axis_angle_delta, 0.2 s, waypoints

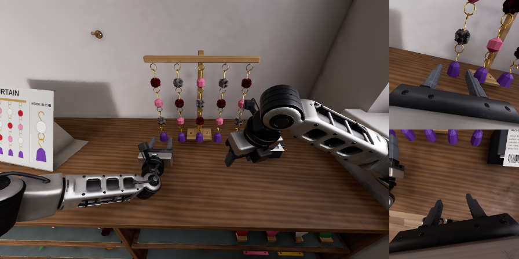R 376 -240 930, 34 0 -94, 0 -100 0, 56. L 619 -49 858, 94 -33 -1, -33 -94 0, 56. Base. Head -18 35. Camera 124 -27 1249, 78 -25 -58, -31 -95 0

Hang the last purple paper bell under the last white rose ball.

right position: 0.0 0.0 0.0
left position: -3.8 2.8 0.3; rotation: 0.32 0.95 0.07 3.6
base: 0.0 0.0 0.0
